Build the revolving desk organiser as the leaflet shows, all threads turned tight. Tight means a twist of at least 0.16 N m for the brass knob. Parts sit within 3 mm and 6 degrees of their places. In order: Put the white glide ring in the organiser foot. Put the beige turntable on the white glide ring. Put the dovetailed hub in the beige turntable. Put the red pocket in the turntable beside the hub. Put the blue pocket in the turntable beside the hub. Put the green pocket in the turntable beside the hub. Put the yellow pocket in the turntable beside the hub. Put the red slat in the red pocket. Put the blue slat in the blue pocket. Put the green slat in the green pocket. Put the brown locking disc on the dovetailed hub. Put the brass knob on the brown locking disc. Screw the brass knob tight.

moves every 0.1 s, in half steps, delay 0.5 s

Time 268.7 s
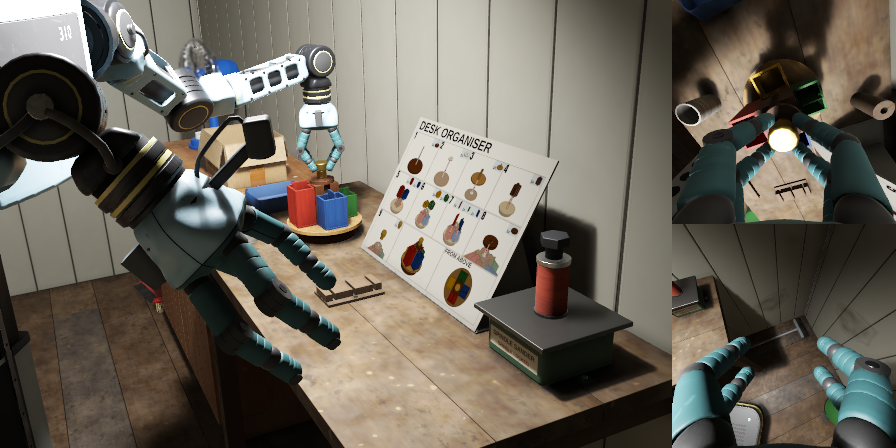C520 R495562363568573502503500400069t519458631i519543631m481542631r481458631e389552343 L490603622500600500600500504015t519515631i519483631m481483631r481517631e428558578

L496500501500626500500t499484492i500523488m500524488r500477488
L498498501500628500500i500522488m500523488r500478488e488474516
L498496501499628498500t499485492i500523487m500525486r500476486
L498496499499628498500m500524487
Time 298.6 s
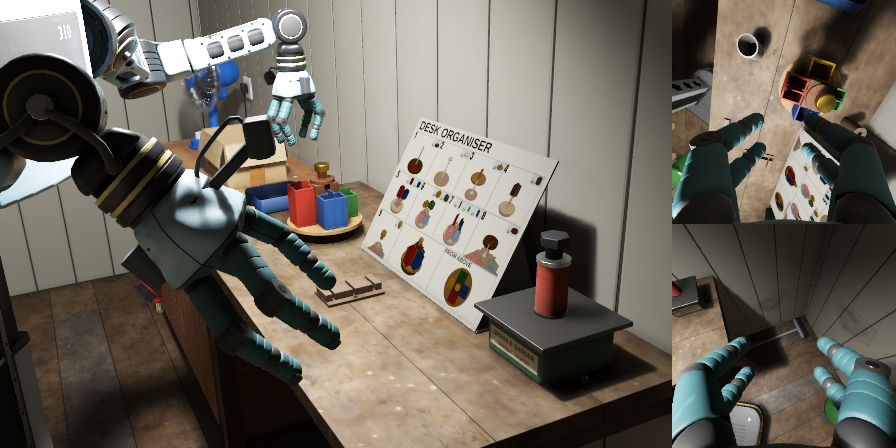C520 R495562363568573502503500400069t519458631i519543631m481542631r481458631e389552343 L479584608500600500576500565040t519528631i519472631m481472631r481528631e407544586

hold
hold
hold
hold
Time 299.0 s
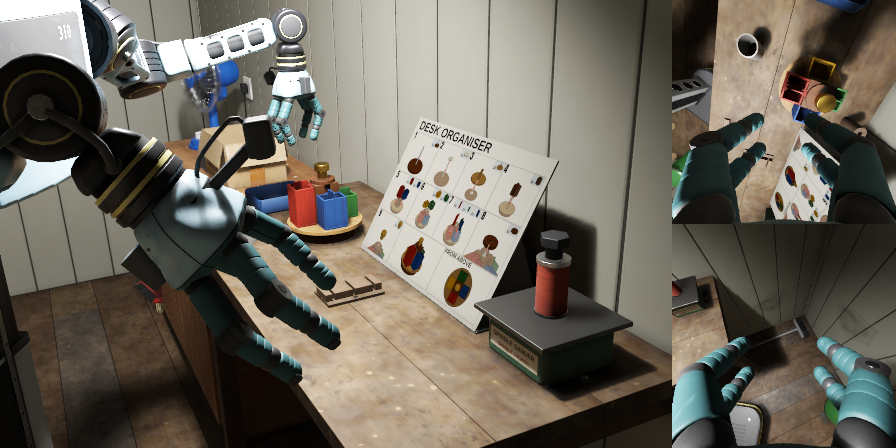C520 R495562363568573502503500400069t519458631i519543631m481542631r481458631e389552343 L479584608500600500576500565040t519528631i519472631m481472631r481528631e407544586

hold
hold
hold
hold
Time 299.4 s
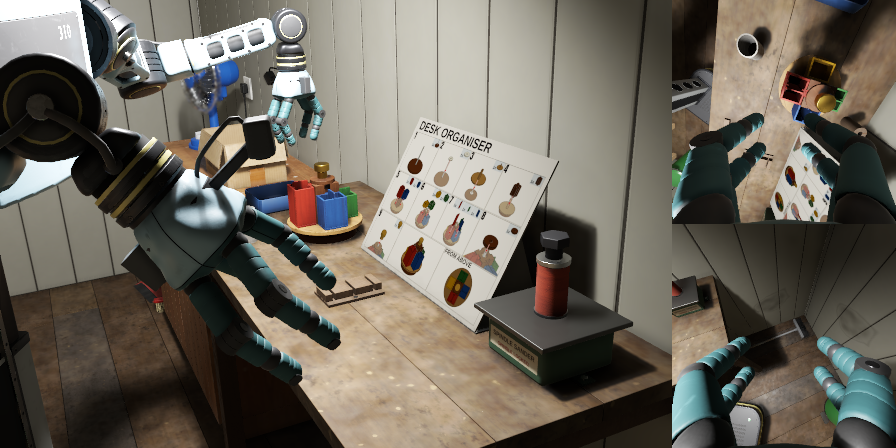C520 R495562363568573502503500400069t519458631i519543631m481542631r481458631e389552343 L479584608500600500576500565040t519528631i519472631m481472631r481528631e407544586

done
